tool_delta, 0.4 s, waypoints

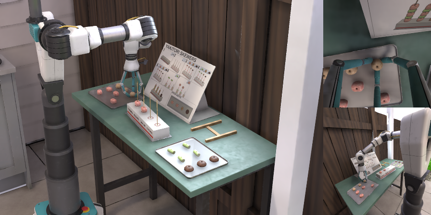R -167 1136 2427, 0 100 0, -7 0 -100, 26, tips 0 -19 199, 16 9 199, -18 10 199. Base. Camera 1156, -1 45 89, 100 1 0

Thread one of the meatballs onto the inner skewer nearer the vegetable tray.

R505521447500500500486t500503500i495497498m504497499 B500500500
